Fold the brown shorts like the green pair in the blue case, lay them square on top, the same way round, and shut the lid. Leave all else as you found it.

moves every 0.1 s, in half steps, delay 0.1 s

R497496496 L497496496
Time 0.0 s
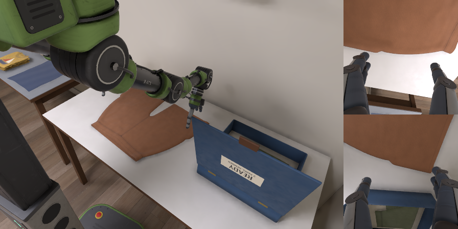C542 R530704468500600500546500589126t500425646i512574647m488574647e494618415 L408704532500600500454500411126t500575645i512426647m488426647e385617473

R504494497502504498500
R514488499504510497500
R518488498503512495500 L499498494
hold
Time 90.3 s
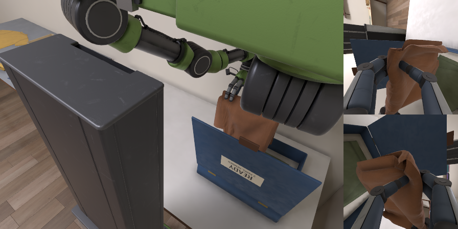C542 R602654415446547430455414477003t500509639i512529646m488529646e581598376 L568654442448554433533584542003t500503642i512482647m488484647e520596422

B500461500
B500466500
B500471500
B500477500
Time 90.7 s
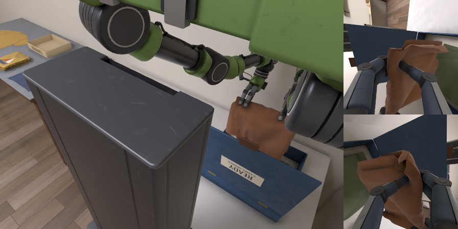C542 R615654405446547430455414477003t500509639i512529646m488529646e593598367 L581654432448554433533584542003t500503642i512482647m488484647e532596413

B500482500
B500488500
B500494500
hold
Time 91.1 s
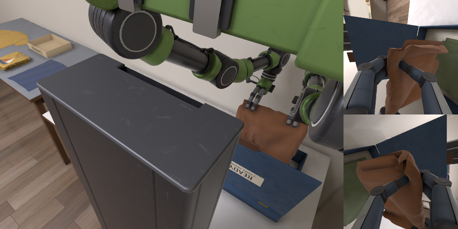C542 R619654403446547430455414477003t500509639i512529646m488529646e597598364 L584654429448554433533584542003t500503642i512482647m488484647e536596410

hold
hold
hold
hold
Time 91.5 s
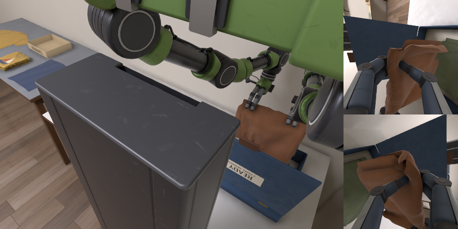C542 R618654403446547430455414477003t500509639i512529646m488529646e597598364 L584654430448554433533584542003t500503642i512482647m488484647e536596410

R496500491495500503500 L496500491496500503500
R491502486491502506500 L491504486491500506500
R486506481489502506500 L484506483489500508500
R483508479489502506500 L481508479489500508500
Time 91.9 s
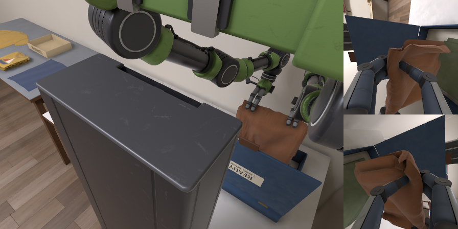C542 R617655402444542428457412481003t500509639i512529646m488529646e598596365 L583655428447549431531587539003t500503642i512482647m488484647e537594411

R481510475489500506500 L479510476491500508500
R480510472489500508500m500484496 L478512472491500508500
R479512468489500508500 L477514470491500508500
R479514466489500508500 L477516468491500506500
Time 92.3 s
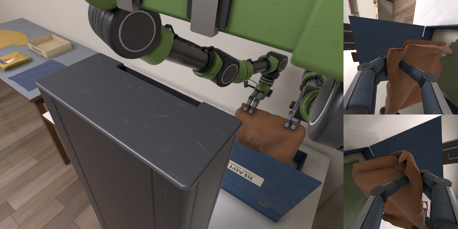C542 R615657399443537426460409486003t500509639i512529646m488529646e597597364 L581657425445544429527590535003t500503642i512482647m488484647e537595410

R477518466489500508500 L477518466491500506500
R476520464489500508500 L475520466489500506500
R476522464489500506500 L475520466489500508500
R476522464491500506500 L475522466491500508500
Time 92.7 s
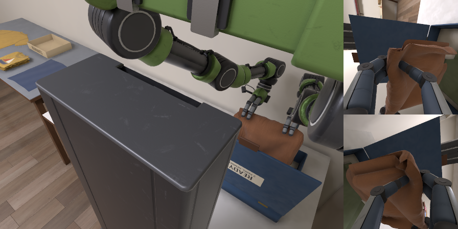C542 R611660393441529424465407491003t500509639i512529646m488529646e596600362 L577660420443538427523593530003t500503642i512482647m488484647e536597408

R476522464491500506500 L474524465491500508500
R474524465491500508500 L474524465491500506500
R476524464491500508500 L474524465491500506500t500483491
R476526464491500506500 L475526466493500506500
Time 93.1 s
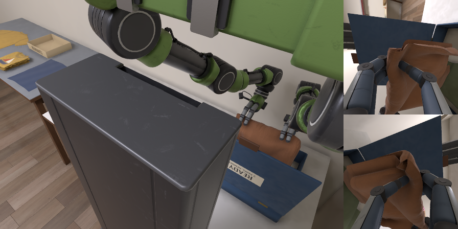C542 R608665388440523423468405496003t500509639i512529646m488529646e595603360 L574665415442532425520595525003t500502642i512481647m488484647e534600407

R477528468 L475528468
R480526472495500503500 L478528472496500503500
R483526475 L481526475
R485524479 L486524481
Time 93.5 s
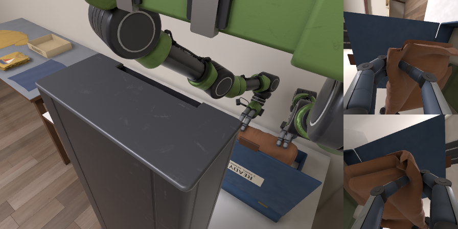C542 R606669385440520423470405498003t500509639i512529646m488529646e594605359 L571669411441530425518595524003t500502642i512481647m488483647e533603405

R488522482500500500500 L488522484
R490520484 L491520486
R493516487502500500500 L491518488502500498500
R494514489 L492514489
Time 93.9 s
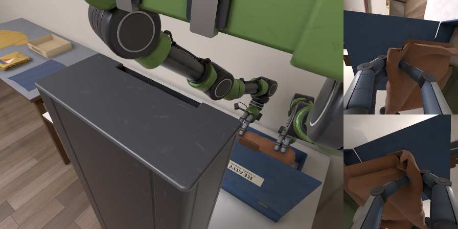C542 R604673383440520423470405498003t500509639i512529646m488529646e593606358 L570673409441530425518595523003t500502642i512481647m488483647e533604404

hold
hold
hold
L495498497
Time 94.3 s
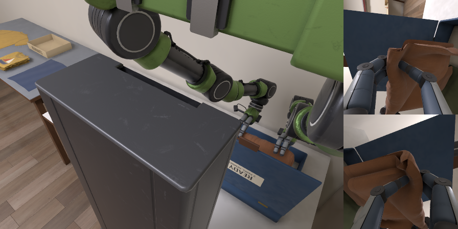C542 R604674382440521423470405498003t500509639i512529646m488529646e593607357 L570674409442531425519595524003t500502642i512481647m488483647e532605403

hold
hold
hold
R497496495
hold
R496496493
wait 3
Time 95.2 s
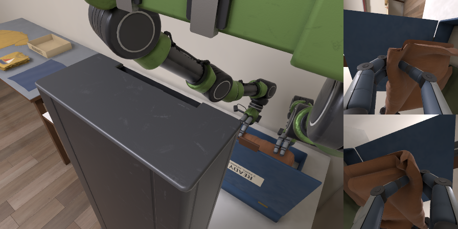C542 R604674382440521423470405498003t500509639i512529646m488529646e593607357 L570674409442531425519595524003t500502642i512481647m488483647e532605403

hold
hold
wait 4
R502500502505500495500 L500502500505500497500
R505506505509500492500 L505506503509500496500
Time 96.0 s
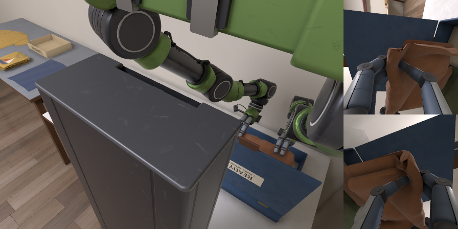C542 R604674382440521423470405497003t500509639i512529646m488529646e593608357 L570674409442531425519595524003t500502642i512481647m488483647e532605403

R508514507511500492500 L507514505511500494500
R505518505511500492500 L506518507511500494500
R505522505511500492500 L503522505511500492500
R503524504511500492500 L501526506511500492500
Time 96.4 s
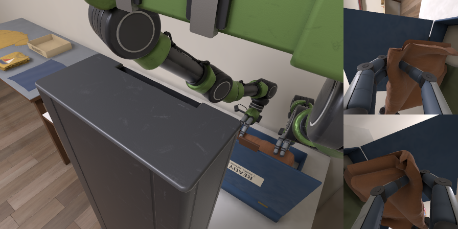C542 R606677383441528424465407492003t500509639i512529646m488529646e593608356 L572677410443537427523593530003t500503642i512481647m488483647e532605403

R503528504511500492500 L501528504511500492500
R500528502511500492500 L501528504511500492500
R500530502511500492500 L498528502511500492500
R500528502511500492500 L498528502511500492500
